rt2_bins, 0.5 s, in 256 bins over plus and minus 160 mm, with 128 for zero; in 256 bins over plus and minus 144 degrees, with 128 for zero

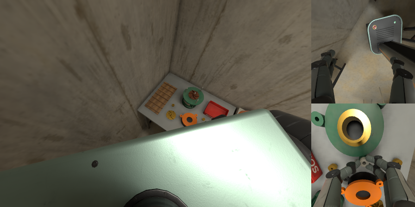R 185 -411 52, 0 0 -100, -59 81 0, 10, tips 0 -14 145, 12 13 144, -12 13 146. L 69 275 53, 0 0 -100, -27 -96 0, 126, tips 0 75 146, 12 -74 147, -12 -74 147. Base. Camera 109 -14 867, 43 -10 -90, -23 -97 0

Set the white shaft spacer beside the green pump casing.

0 128 128 128 128 128 128 193 128 111 130 128 144 131 128 144 129 128 128 128 128 128 128 0 128 128 128 128 128 128 128 128 128 128 128 128
